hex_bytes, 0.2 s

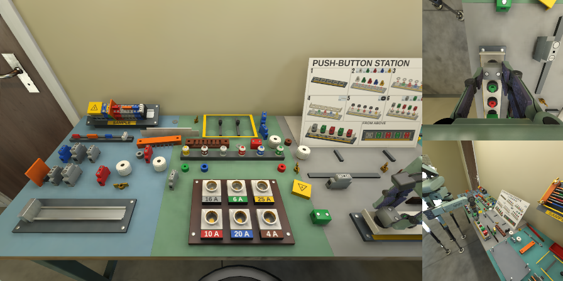R 412 406 193, 0 100 0, 0 0 100, 35. Base. Camera 485, 0 69 73, 100 0 0

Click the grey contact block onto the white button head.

7FF80B805800800800C9B800800800
